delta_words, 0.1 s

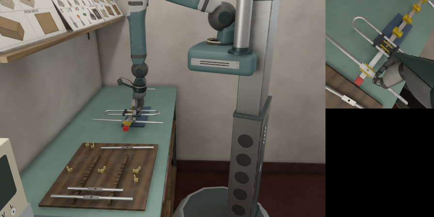R -147 535 1149, -14 79 -59, 7 61 79, 1, tips 15 34 124, 16 57 126, 7 44 63. Base. Camera 623, -1 39 92, 100 3 0

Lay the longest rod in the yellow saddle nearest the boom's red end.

R right 0 tipaway 0 open 7t500495500i499507500m500500502 B500500500
